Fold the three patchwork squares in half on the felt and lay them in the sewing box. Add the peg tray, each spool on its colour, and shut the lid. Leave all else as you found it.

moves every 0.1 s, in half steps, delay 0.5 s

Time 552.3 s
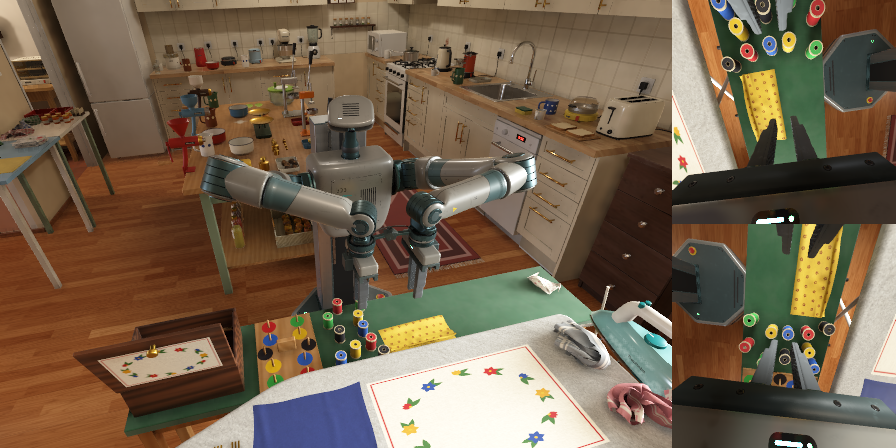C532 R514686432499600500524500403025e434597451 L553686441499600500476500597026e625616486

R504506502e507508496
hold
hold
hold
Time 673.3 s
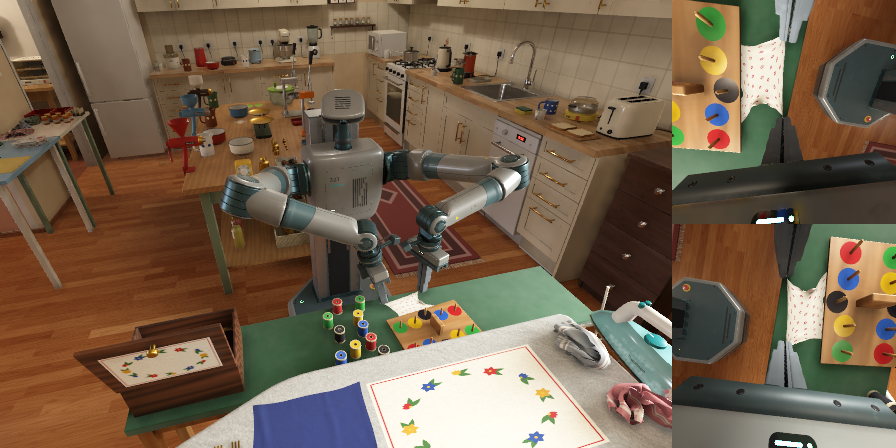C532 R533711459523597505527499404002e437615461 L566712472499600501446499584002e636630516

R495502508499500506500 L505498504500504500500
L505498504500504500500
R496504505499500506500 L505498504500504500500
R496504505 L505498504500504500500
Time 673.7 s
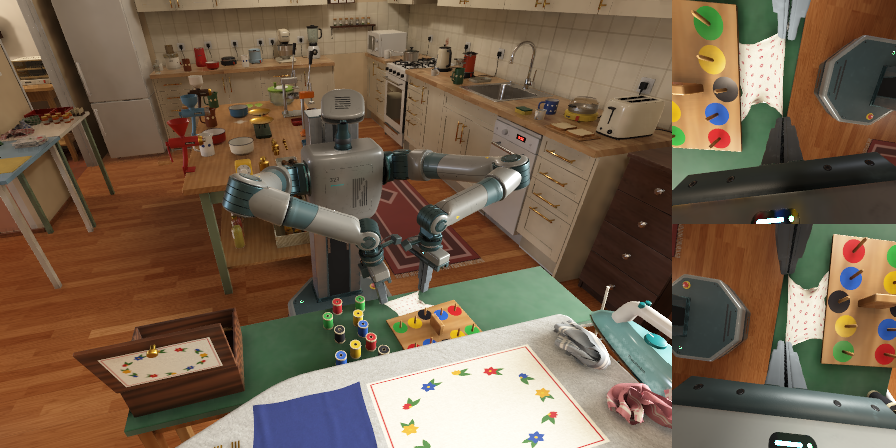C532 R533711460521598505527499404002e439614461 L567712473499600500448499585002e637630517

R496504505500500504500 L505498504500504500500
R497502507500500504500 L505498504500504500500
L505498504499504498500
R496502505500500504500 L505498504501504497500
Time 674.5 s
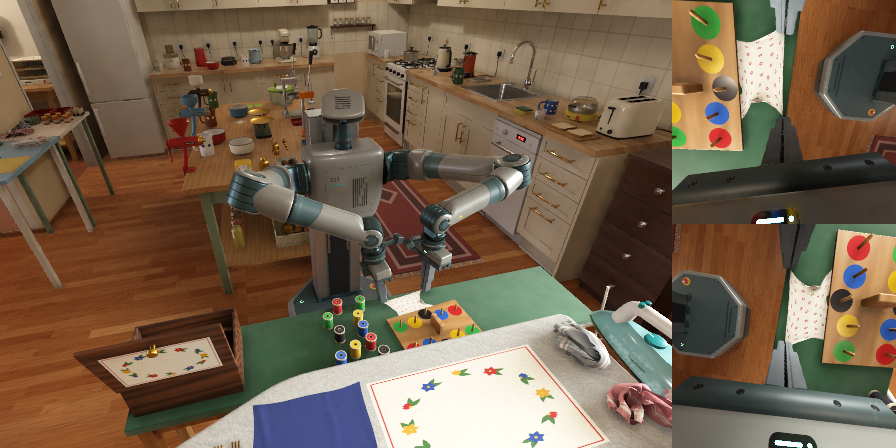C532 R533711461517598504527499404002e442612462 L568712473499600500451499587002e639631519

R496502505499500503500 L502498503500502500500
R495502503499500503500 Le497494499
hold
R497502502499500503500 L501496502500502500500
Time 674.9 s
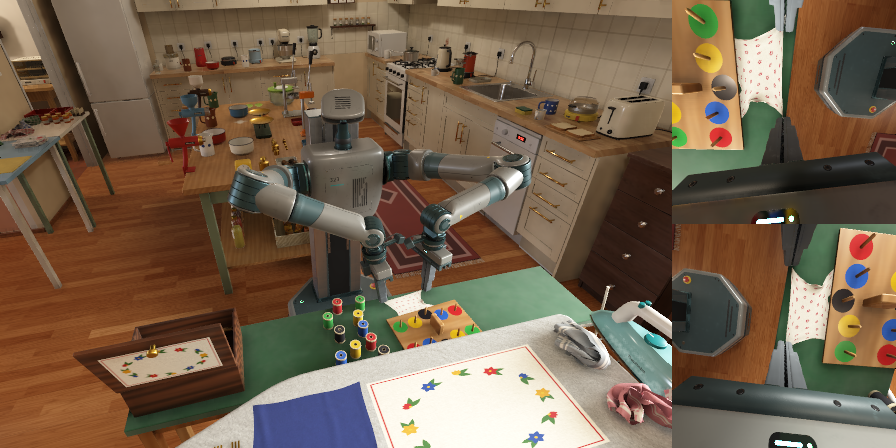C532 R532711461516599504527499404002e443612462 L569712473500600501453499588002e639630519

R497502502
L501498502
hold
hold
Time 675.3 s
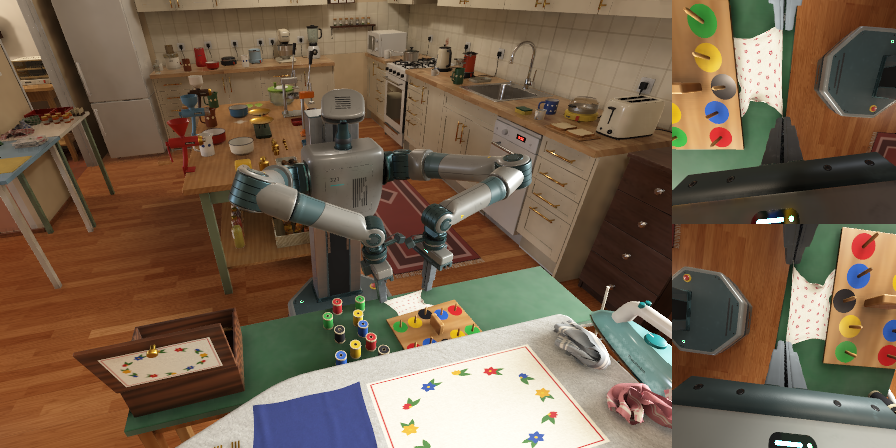C532 R532711461515599504528499404002e443611462 L570712474499600500454499589002e640630519

R496502505499500503500
L499498503499502498500
L500498504
R496502505
L500498504502502499500
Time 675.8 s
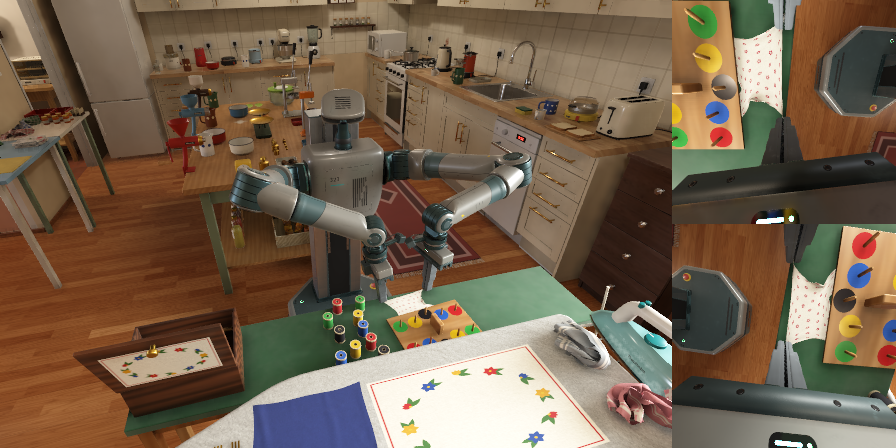C532 R532711461514599503528499404002e444611462 L570712474499600500455499589002e640630520

R496502505
R496502505499500503500
L499498503500502500500
R494502506 L500498504
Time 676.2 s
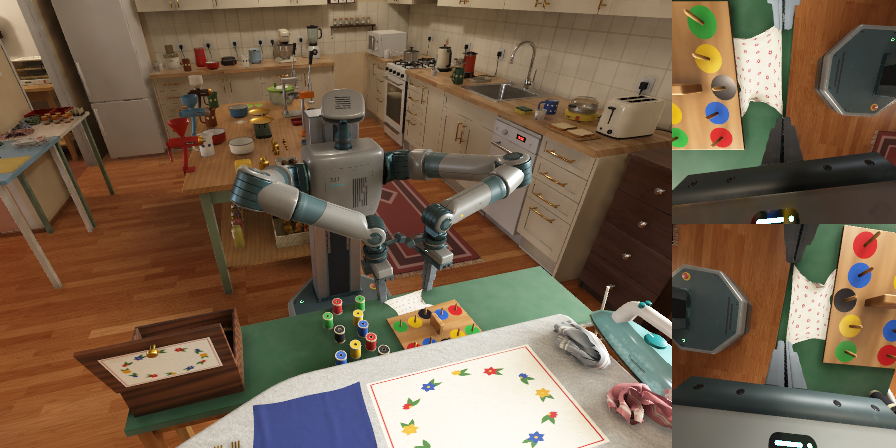C532 R532711462514599503528499404002e444611462 L570712474499600500455500589002e640630520

hold
R494502506 L500498504500502500500
R496502505502500503500
R496502505
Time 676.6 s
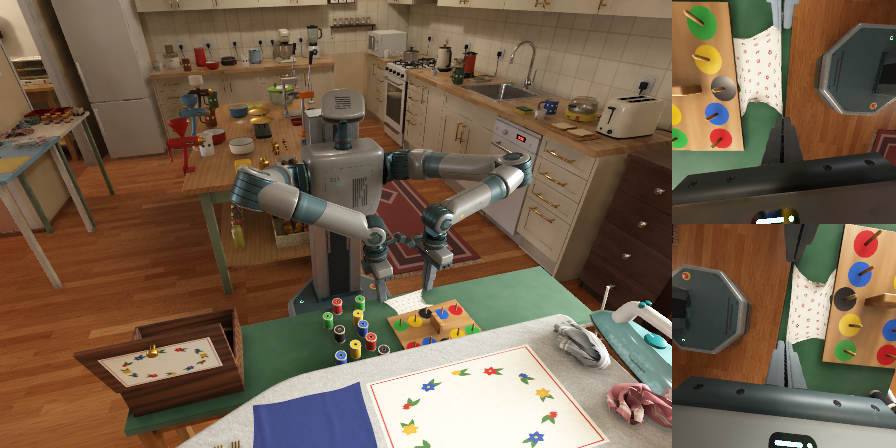C532 R532711462513599503528499404002e444611462 L570712474500600501456499590002e640630520

R496502505500500504500 L500498504499502498500
hold
R494502506 L500498504500502500500
L500498504500502500500
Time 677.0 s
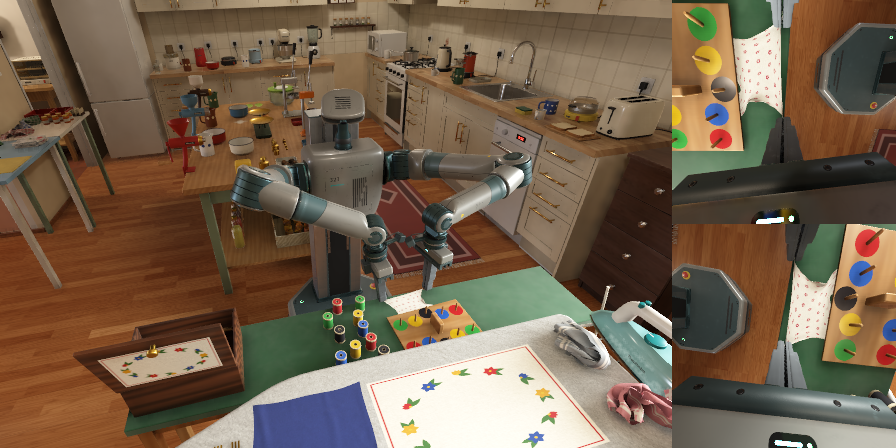C532 R532711462513599503528499404002e445610462 L570712474499600501457499590002e640630520

hold
L499498503500502500500
R494502506 L499498503
R494502506499500503500 L500498504500502500500
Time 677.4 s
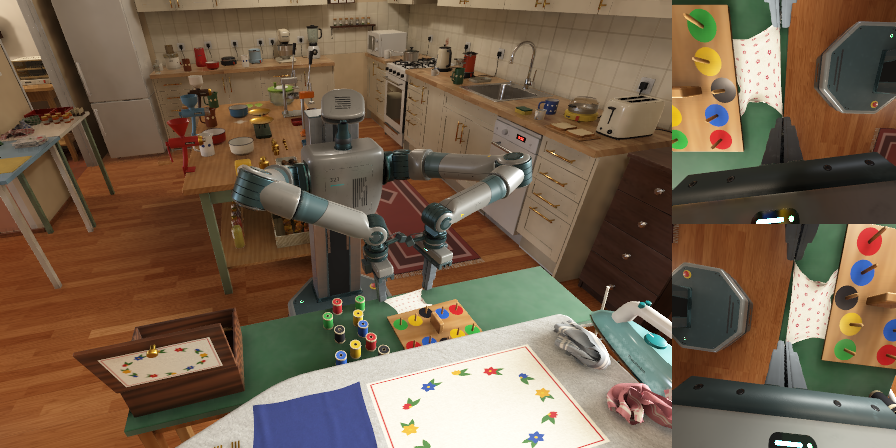C532 R532711462512599503528499404002e445610463 L570712475500600500458500591002e640630520

hold
L500498504501502497500
R493502504 L500498504501502497500
hold
R493502504500502504500 L500498504500502500500
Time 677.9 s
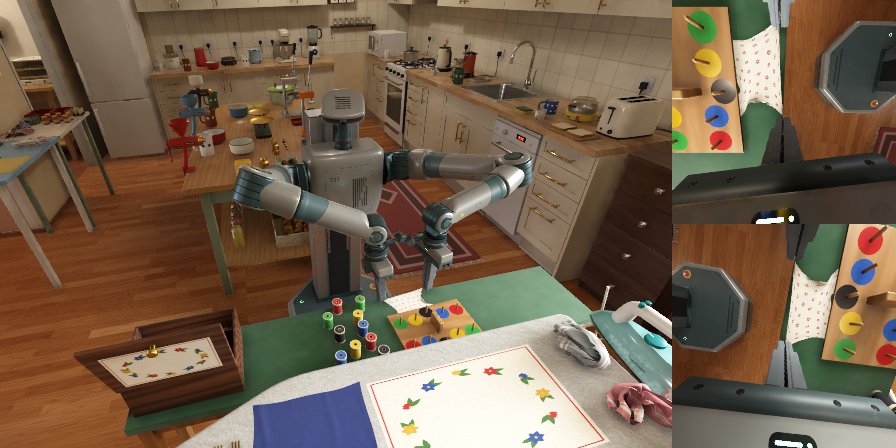C532 R532711463512599503528499404002e445610463 L570712475499600500459499591002e641630521

hold
R496502505 L500498504500502500500
L500498504500502500500
R494502506
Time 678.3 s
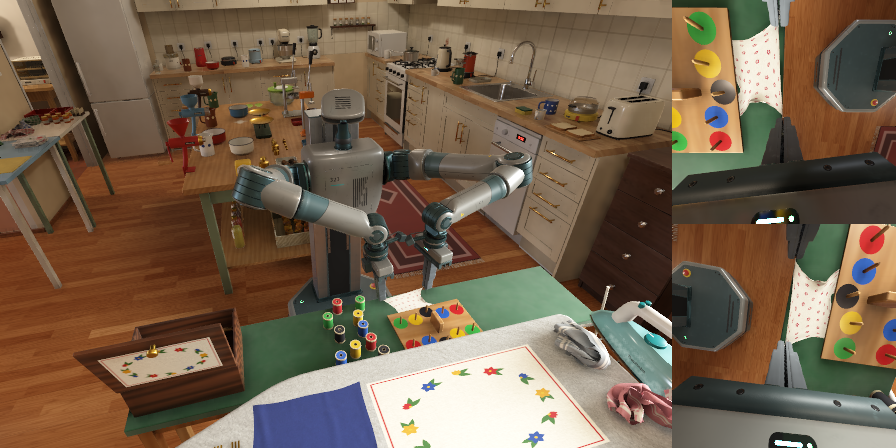C532 R532711463511599502528499404002e446610463 L570712475500600500459499591002e641630521

L499498503500502500500
R493502504499500503500 L500498504
R495502503 L500498504500502500500
R495502503
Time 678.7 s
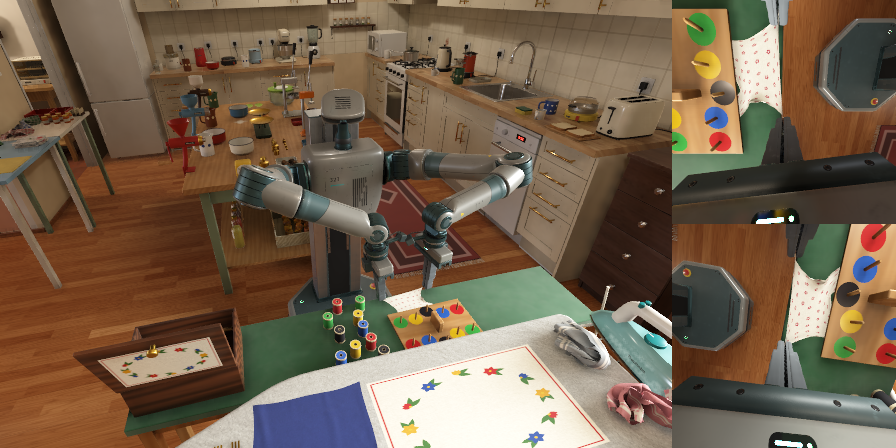C532 R531712464510599502528499404002e446609463 L570712476499600500460499592002e641630521

L500500504499502498500
R493502504
R494502506499500503500 L499500506502502499500
L499498506502502499500
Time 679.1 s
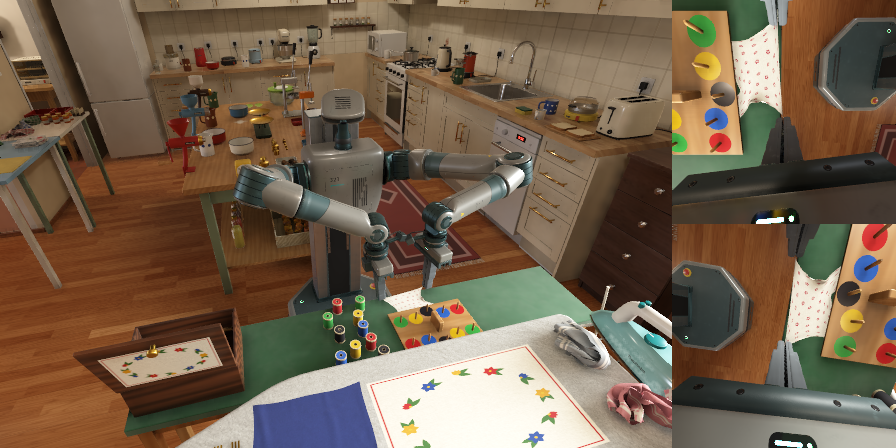C532 R531712464510599502528499404002e447609463 L570712476499600500461499592002e641630521

hold
R495502503 L500498504500502500500
R493502504
R494502506500500504500 L500498504500502500500
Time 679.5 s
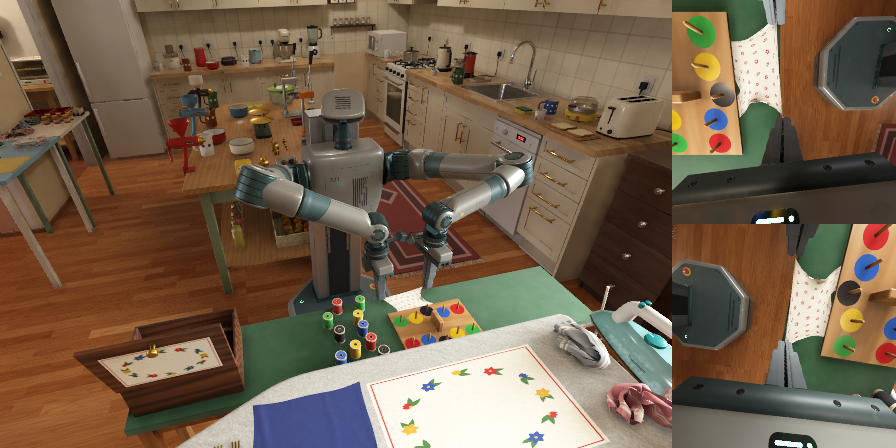C532 R531712464510600502528499404002e447609463 L570712476499600500462500593002e641630521

hold
L500498504499504498500
R495502503 L500498504
R493502504
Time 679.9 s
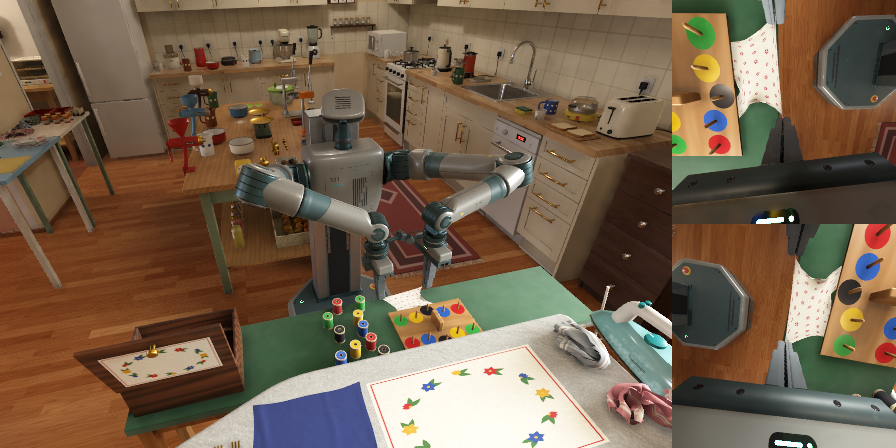C532 R531712464509600501528499404002e447609463 L570712477499600501463499593002e641630521

L500498504
L500498504502502499500
R493502504499500503500 L500498504
L500498504
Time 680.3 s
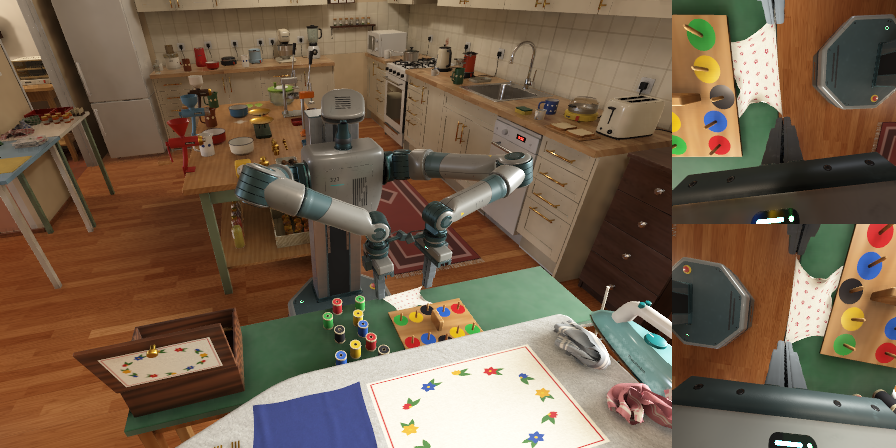C532 R531712465508600501528499404002e448608463 L570712477499600500464499593002e642630522

R494502506
L500498504500502500500
R495500503499500503500 L500498504
hold
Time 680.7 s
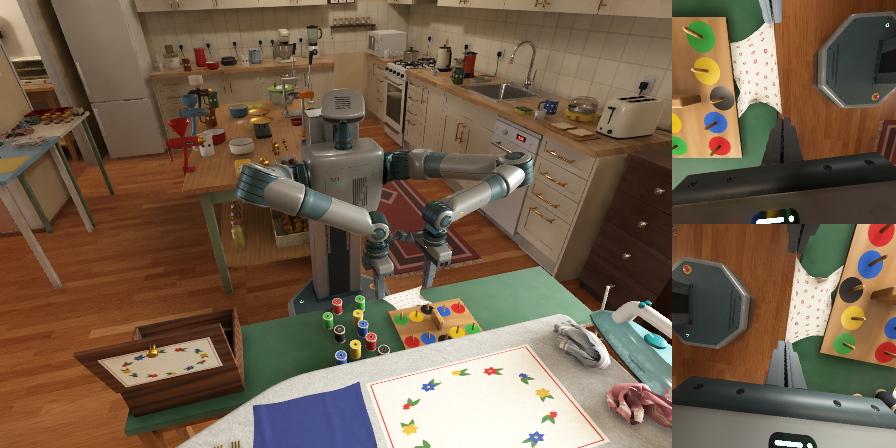C532 R531712465508600502528499404002e448608463 L571712477499600500465500594002e642630522

R495498503 L500498504499502498500
R495498503499502503500 L500498504
L502498506501502497500
R495498503500500504500 L502500506502502499500
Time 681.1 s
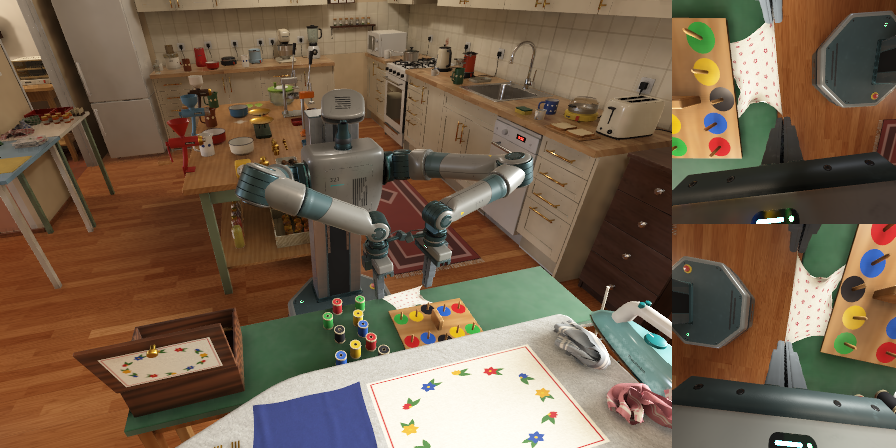C532 R530712466507600501528499404002e448608463 L571712478499600500466499594002e642630522

hold
R495500503 L500500504
hold
hold
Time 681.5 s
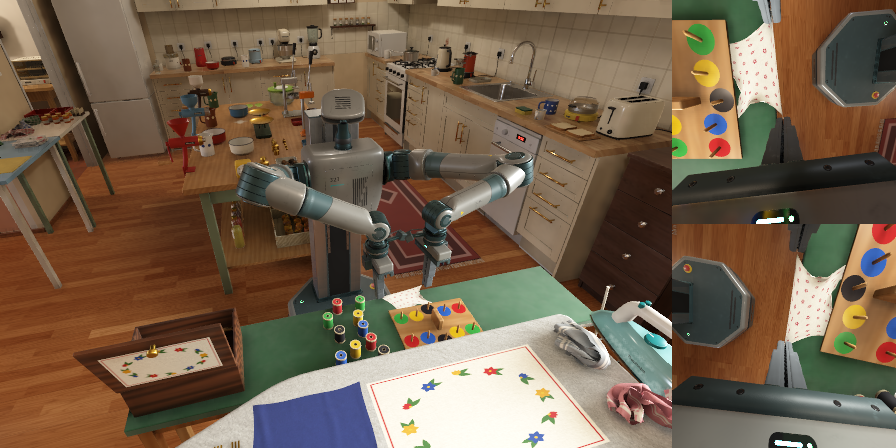C532 R530712466507600501528499404002e448608463 L571712478499600500467500594002e642630522

hold
hold
hold
hold
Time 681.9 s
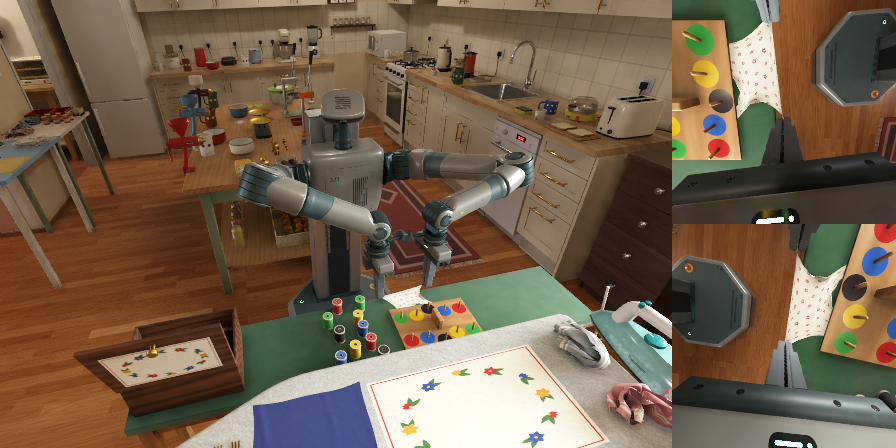C532 R530712466506600502528500404002e449608463 L571712479499600501467499595002e642630522

R494498502
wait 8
L500498504
hold
hold
hold
hold
hold
hold
hold
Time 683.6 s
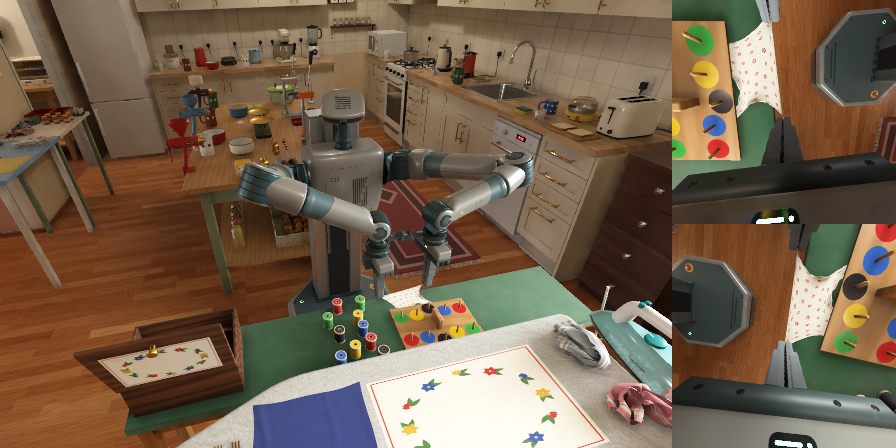C532 R530712467506600502528500404002e449608463 L571712479499600501467499595002e642630522

hold
hold
hold
R494498502
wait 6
L499498503
hold
hold
L500498504499502498500
hold
hold
hold
hold
R495500503
hold
hold
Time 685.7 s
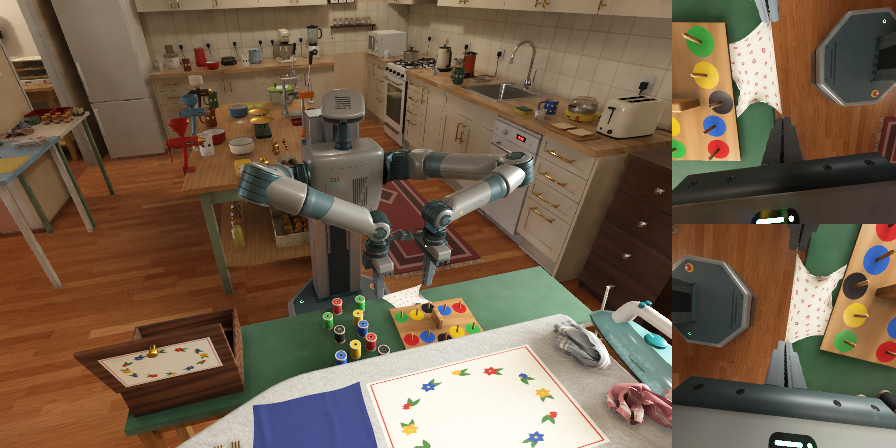C532 R530712467506600502528500404002e449608464 L571712479499600500468500595002e643630523

R496498500
hold
hold
hold
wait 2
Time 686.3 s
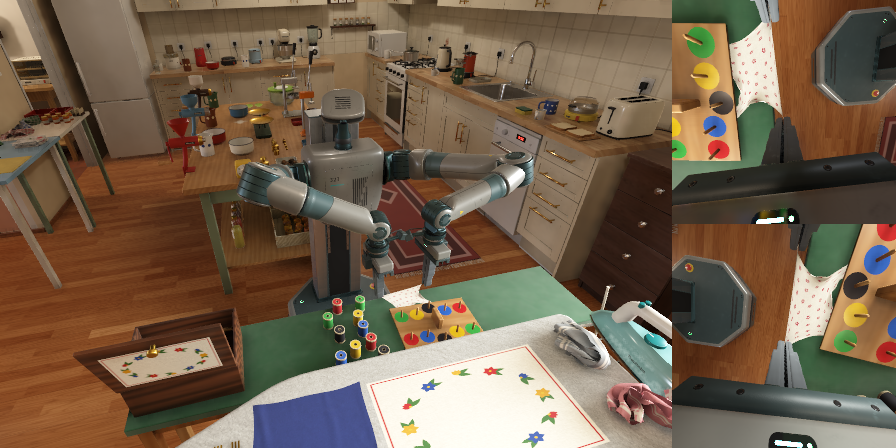C532 R530712467506600502528500404002e449608464 L571712479499600500468500595002e643630523

R494498502
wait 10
L500498504
hold
hold
L499498503
hold
hold
hold
hold
hold
hold
hold
R495500503
hold
hold
hold
hold
hold
hold
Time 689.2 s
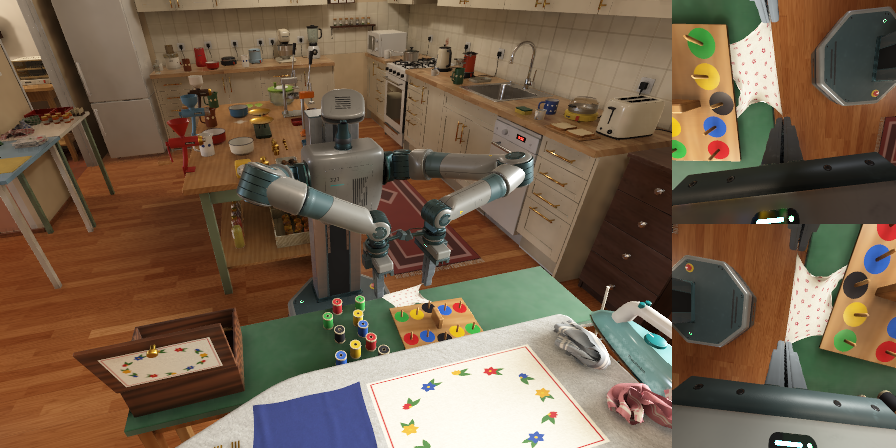C532 R530712467506600502528500404002e449608464 L571712479499600500468500595002e643630523

hold
L500498504
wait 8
R494498502
hold
hold
hold
L499500503
hold
hold
L500498504
hold
hold
hold
hold
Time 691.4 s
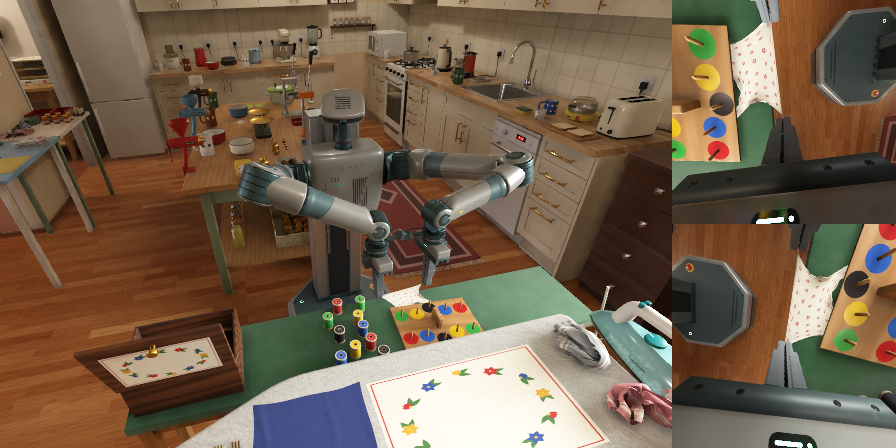C532 R530712468506600502528500404002e449608464 L570712480499600500468500595002e643630523

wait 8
R494498502
hold
L499498503
R496498500
hold
hold
hold
hold
hold
hold
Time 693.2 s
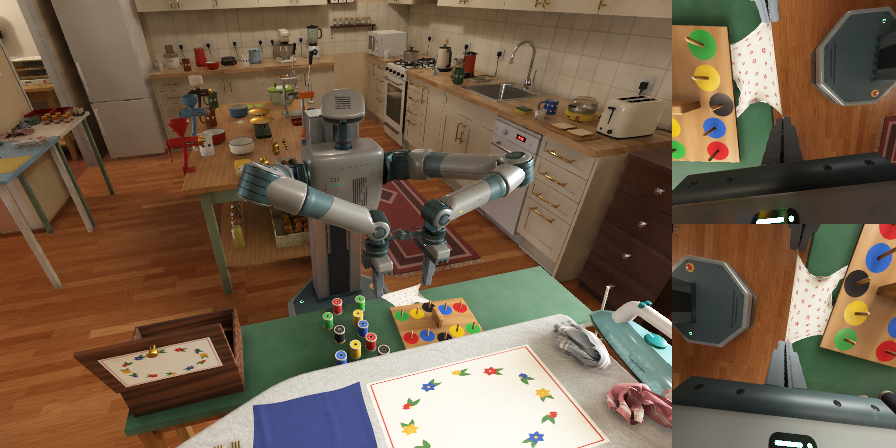C532 R530712468506600502528500404002e449608464 L570712480499600500468500595002e643630523

hold
hold
L500498504
R495498503
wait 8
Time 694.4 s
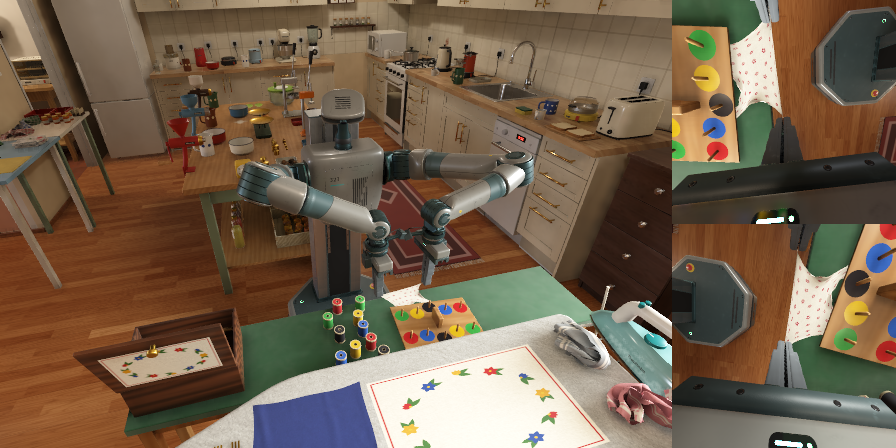C532 R530712468506600502528500404002e449608464 L570712480499600500468500595002e643630523

hold
hold
hold
hold
hold
L499500503
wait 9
L500498504
hold
hold
hold
R494498502
hold
hold
hold
hold
hold
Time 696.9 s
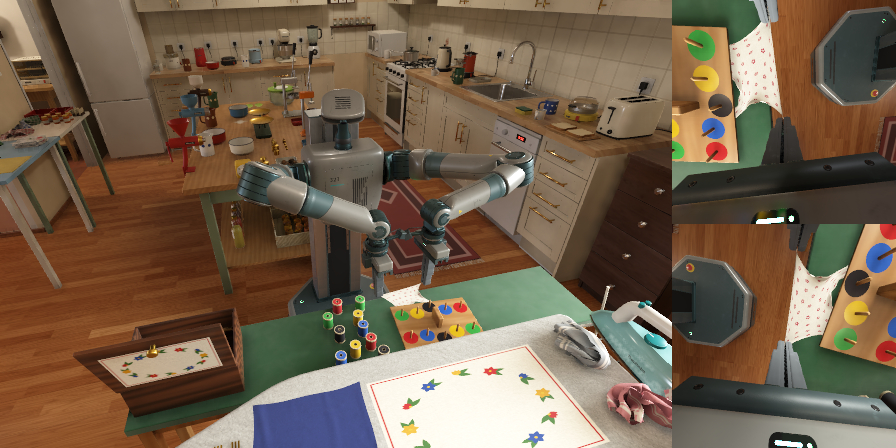C532 R530712468506600502528500404002e449608464 L570712480499600500468500595002e643630523

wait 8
R497500502
hold
L499498503
hold
R494498502
hold
hold
hold
hold
hold
hold
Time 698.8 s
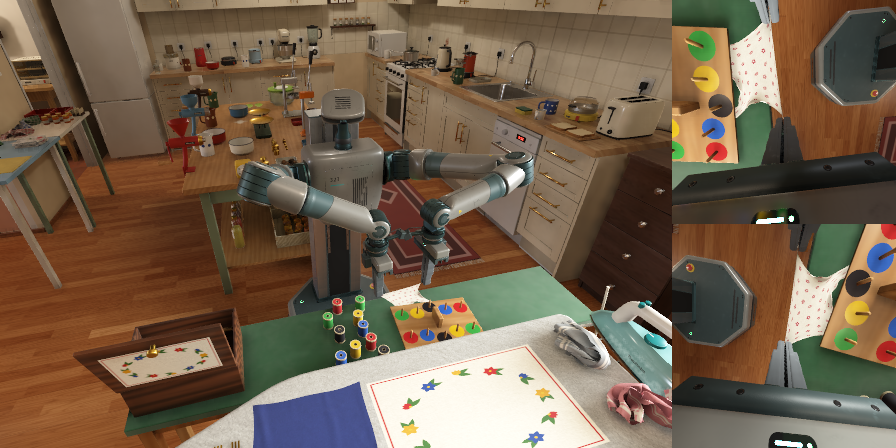C532 R530712469506600502528500404002e449607464 L570712480499600500468500595002e643630523

L500498504
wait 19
R495498503
hold
hold
hold
hold
L500498504
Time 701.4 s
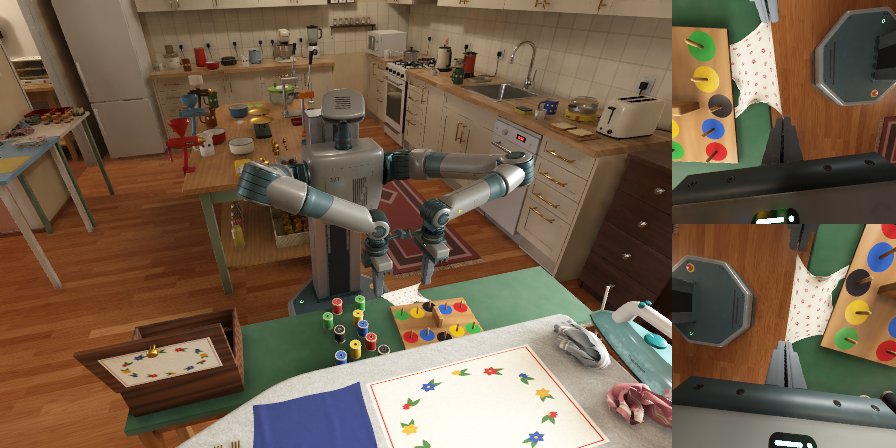C532 R530712469506600502528500404002e449607464 L570712481499600500468500595002e643630523

hold
hold
hold
hold
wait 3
